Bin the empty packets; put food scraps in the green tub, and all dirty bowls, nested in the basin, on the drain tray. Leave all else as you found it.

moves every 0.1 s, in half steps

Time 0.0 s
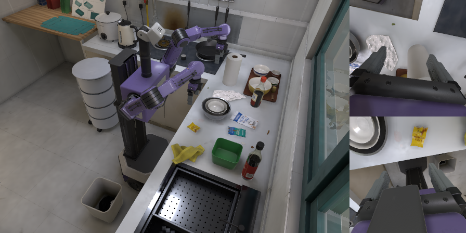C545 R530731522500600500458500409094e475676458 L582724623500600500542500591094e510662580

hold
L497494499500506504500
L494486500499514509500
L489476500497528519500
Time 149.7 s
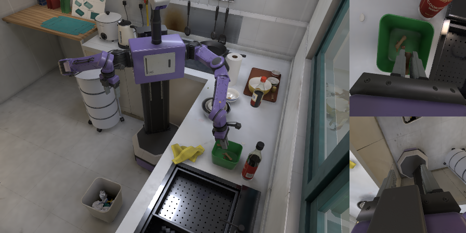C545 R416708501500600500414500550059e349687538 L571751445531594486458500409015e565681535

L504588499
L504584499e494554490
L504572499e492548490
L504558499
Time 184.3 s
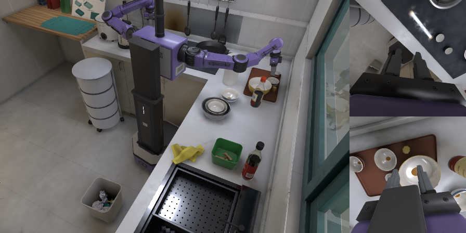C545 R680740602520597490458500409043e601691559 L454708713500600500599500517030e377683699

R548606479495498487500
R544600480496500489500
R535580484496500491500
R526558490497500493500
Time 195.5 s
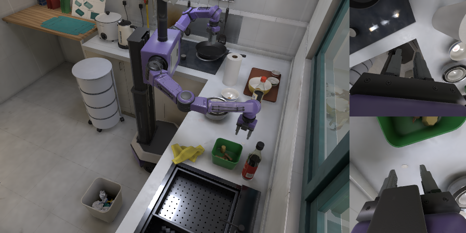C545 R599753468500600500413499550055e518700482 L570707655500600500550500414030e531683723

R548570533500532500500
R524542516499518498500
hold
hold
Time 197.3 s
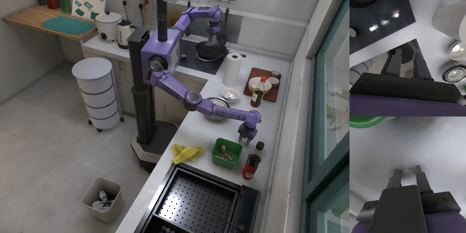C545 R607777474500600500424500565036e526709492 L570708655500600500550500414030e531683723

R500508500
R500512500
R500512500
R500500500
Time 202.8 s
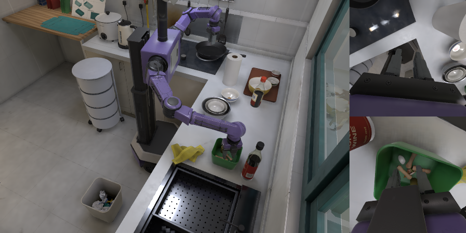C545 R576766441500600500400500491039e498701470 L570708655500600500550500414030e531683723

R500444500
R500412500
R501402508
R500416539500498500500
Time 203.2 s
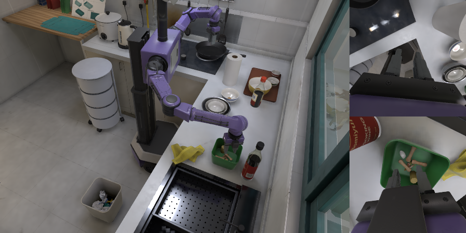C545 R576753442500600500400500491039e497696469 L570708655500600500550500414030e531683723

R497446574500496500500
R493478613500494500500
R492498637500492500506e475508493
R493512649501492502500e486518497
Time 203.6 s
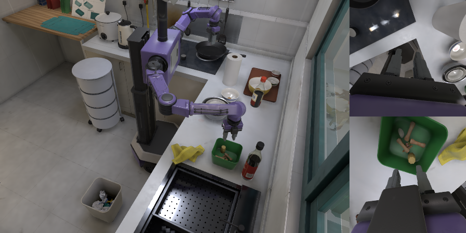C545 R576746459500600500401500488041e492694467 L570708655500600500550500414030e531683723

R493516654501492502509
R495516653503492501500
R493514656502492499505
R493514656502492499500
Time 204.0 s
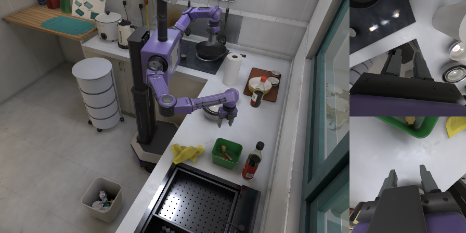C545 R575748487500600499402500483055e493696467 L570708655500600500550500414030e531683723

R493514656502492499500
R493516654503492501500e552522522
R493516654503492501500
R492514652
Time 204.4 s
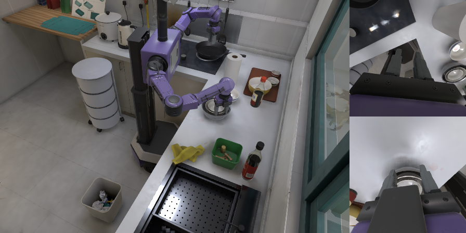C545 R573751512500600500402500478055e502699471 L570708655500600500550500414030e531683723

R493512643500494500500
R494510619500494500500
R496508588502494499500
R498504548
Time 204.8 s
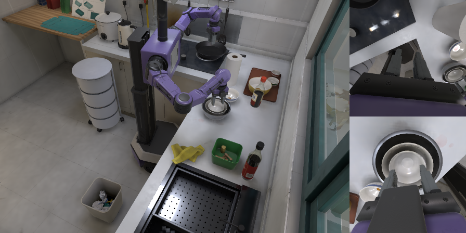C545 R572753538500600499403500474055e513701478 L570708655500600500550500414030e531683723

hold
hold
hold
hold
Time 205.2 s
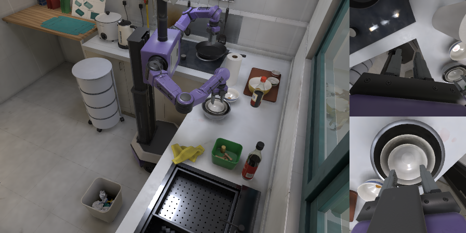C545 R572753540500600500403500474055e514701479 L570708655500600500550500414030e531683723

R500520500
R500538500
R499548498e497528503
R502542499
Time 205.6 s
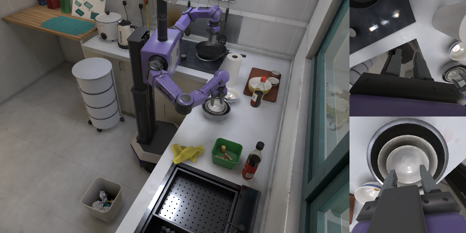C545 R572759540500600500403500474055e514704479 L570708655500600500550500414030e531683723

R500538500
R500532500500500500529
R498522501
R500510500
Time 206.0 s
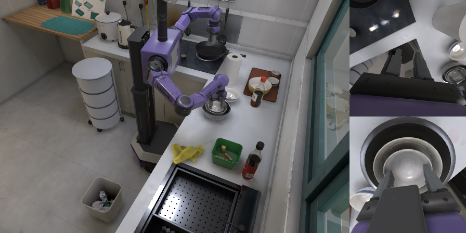C545 R572764540500600500403500474071e514707480 L570708655500600500550500414030e531683723

hold
R500504500
R500502500
R500498500
R500482500
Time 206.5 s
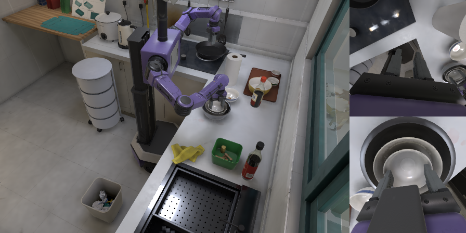C545 R572764540500600500403500474073e514707480 L570708655500600500550500414030e531683723

R500462500
R500442500
R500434500
R500434500
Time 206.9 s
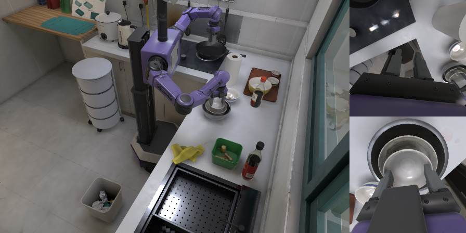C545 R572756540500600500403500474073e514703479 L570708655500600500550500414030e531683723

R500438500e504474499
R500460500e502488499
R500480500
hold
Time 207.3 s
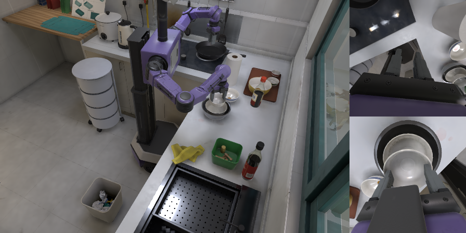C545 R572748540500600500403500474073e515700479 L570708655500600500550500414030e531683723

hold
hold
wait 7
R483488483500498500500
R463478461
